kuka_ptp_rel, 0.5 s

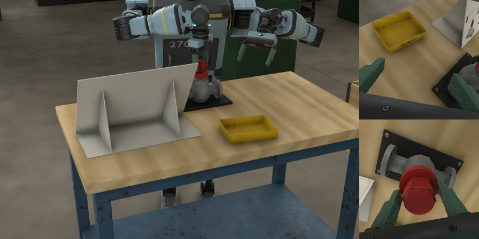R joints 127 11 -80 90 -83 101 -151, 480 10 162, -1 1 -100, -78 62 1, 60. L joints 96 62 -47 127 72 -69 -154, 531 214 196, 62 -43 -66, -57 -82 0, 110. Torso joints 354. Base. Camera 2358 -181 807, -90 5 -42, 6 100 -1

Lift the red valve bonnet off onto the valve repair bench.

R: PTP_REL {A1 2.36, A2 0.36, A3 -2.66, A4 0.20, A5 1.99, A6 -2.26, A7 54.32}
L: PTP_REL {A1 0.10, A2 0.00, A3 0.06, A4 0.01, A5 0.08, A6 -0.08, A7 0.01}
